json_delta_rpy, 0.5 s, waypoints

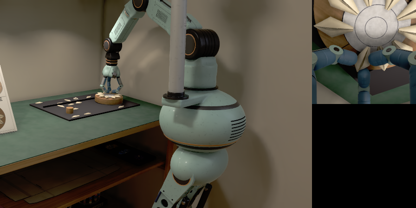R 590 -132 46, 3 -4 -100, 89 45 1, 19, tips 0 -19 132, 14 7 132, -15 9 132. Base. Camera -804 1252 518, 60 -76 -25, -77 -63 9

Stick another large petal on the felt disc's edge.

{"arm": {"position": {"x": 0.2, "y": -0.1, "z": -2.7}, "grip": 0.16, "thumb": {"thumb_x": 0.0, "thumb_y": -1.6, "thumb_z": 0.1}, "index": {"index_x": 1.4, "index_y": 0.9, "index_z": -0.2}, "middle": {"middle_x": -1.5, "middle_y": 1.0, "middle_z": 0.2}}, "base": {"forward": -0.2, "left": 0.0, "turn_left": 0.0}}
